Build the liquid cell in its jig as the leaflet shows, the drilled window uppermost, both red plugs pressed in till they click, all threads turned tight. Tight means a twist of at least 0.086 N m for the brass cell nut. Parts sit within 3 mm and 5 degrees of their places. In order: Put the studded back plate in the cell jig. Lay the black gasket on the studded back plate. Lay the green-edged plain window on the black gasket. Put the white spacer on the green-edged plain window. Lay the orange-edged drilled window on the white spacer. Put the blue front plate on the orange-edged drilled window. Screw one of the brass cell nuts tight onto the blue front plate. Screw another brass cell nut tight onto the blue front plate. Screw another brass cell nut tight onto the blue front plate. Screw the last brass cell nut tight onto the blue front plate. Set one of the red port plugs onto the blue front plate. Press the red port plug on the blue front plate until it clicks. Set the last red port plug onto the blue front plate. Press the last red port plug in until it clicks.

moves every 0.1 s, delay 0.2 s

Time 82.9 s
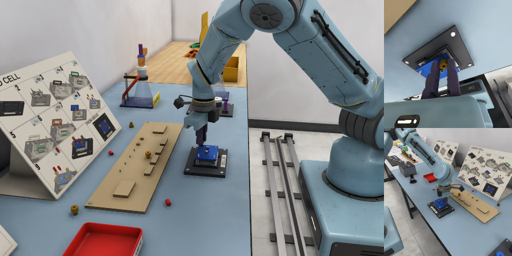C523 R509603464501600500555499583015e536502404

R500501498500524500500
R500501499500511500500
hold
hold
R500501500500499500510
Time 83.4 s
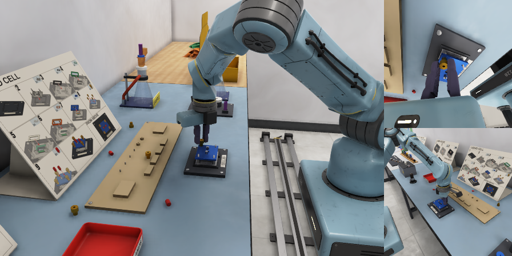C523 R510603464501600501589499546015e532510395

R500501500500499500506
hold
hold
R499500500500498500500
R500500501500487500500
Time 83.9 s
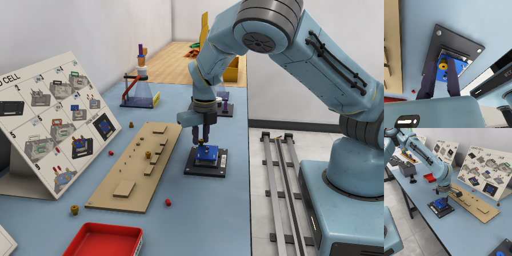C523 R510603464501600501588499547021e532510395

R500500502500474500500
R499500503500461500500
R497499503500450500500
R496499503500445500500
R496500502500444500500
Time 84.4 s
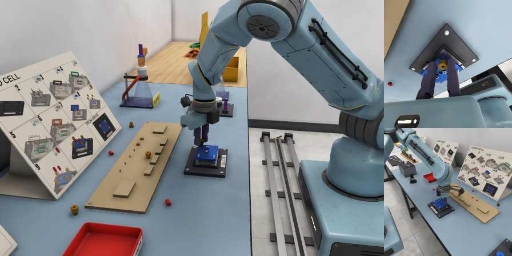C523 R509603464501600501559499581021e534505400

R496500501500445500500
R496500499500444500500
R496500499500444500500
R496500498500445500500
R496499497500445500500
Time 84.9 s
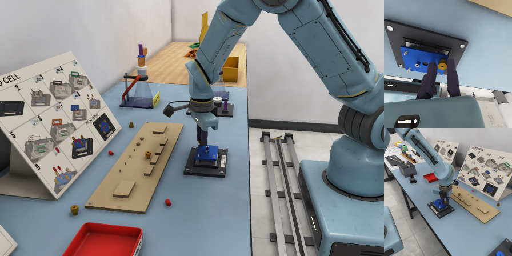C523 R507603465500600500458500591021e540494414

R497499496500445500500
R498500496500445499500
R499500496500444499500
R500500495500445500500
R501500496500445500500
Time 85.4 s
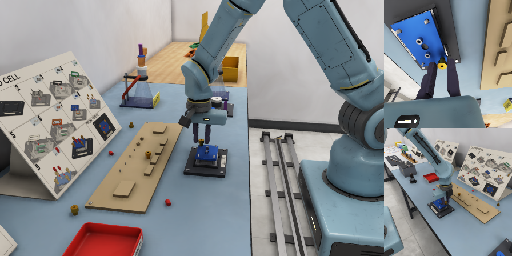C523 R505603463501600500400501509021e546489427

R503500496500444500500
R503500496500445500500
R504500497500445500500
R504501498500444500500
R504500499500445500500
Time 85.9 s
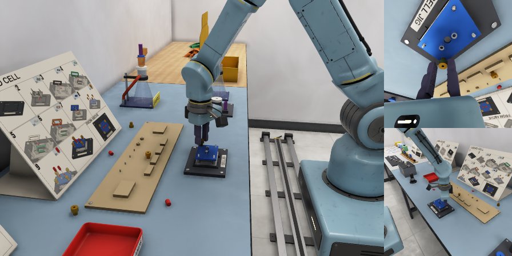C523 R506602461501600499434500425021e550486437

R504500499500445500500
R504500500500445500500
R505500502500444500500
R505500502500444500500
R504500503500444500500
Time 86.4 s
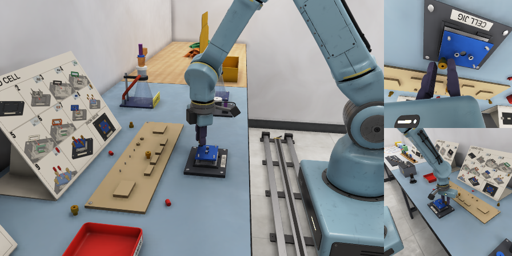C523 R509603460501600499542499409021e554484446

R502500504500445500500
R502500504500445500500
R501500504500444500500
R500500504500447500500
R498500504500457500500
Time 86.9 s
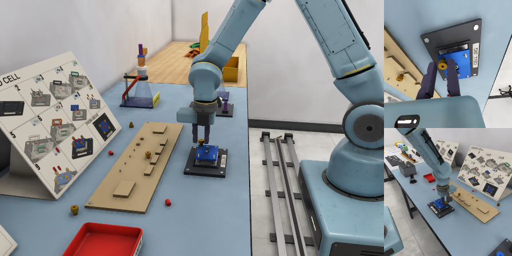C523 R510602462501600500600499492021e558484456

R498500502500469500489
R498500501500483500500
R499500500499495500500
hold
R500500500500502500500
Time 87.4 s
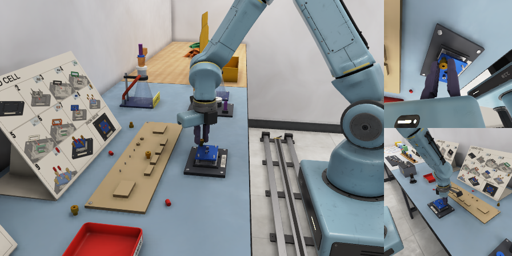C523 R509602463500600500586500550015e560486463

R500501499500512500500
R499501498500525500490
R499501497500541500500
R499501497500553500500
R498501497500558500500
